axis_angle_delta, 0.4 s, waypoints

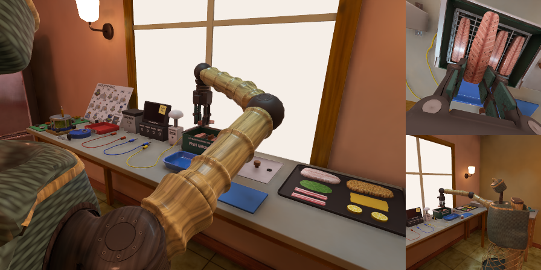R 902 -235 1039, 1 0 -100, -46 -89 0, 35. Camera -241 -377 1335, 95 11 -31, 13 -99 3

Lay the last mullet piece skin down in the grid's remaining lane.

position: -0.1 0.0 -3.3; gripper: 3.5
